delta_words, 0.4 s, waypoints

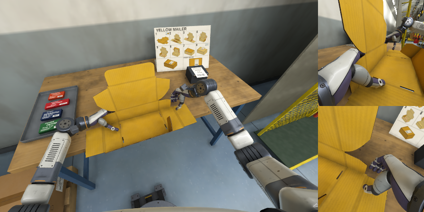R 90 547 496, -34 92 -16, -35 4 94, 52, tips 15 13 124, 21 81 126, 4 81 125, -13 81 121, -28 83 109. L -209 551 384, 79 61 2, -36 48 -80, 78, tips 29 -4 126, 20 -98 125, 4 -97 125, -12 -92 122, -28 -92 108. Base. Head -2 49. Camera 580, 0 75 66, 100 0 0

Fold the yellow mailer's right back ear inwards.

R left 41 down 7 away 3 tipaway 0 close 1t500500500i500499500m500499500r500500500l500499500 L right 2 down 9 near 1 tipaway 1 open 7t485508499i501503500m500500500r500500500l500500500 B500500500
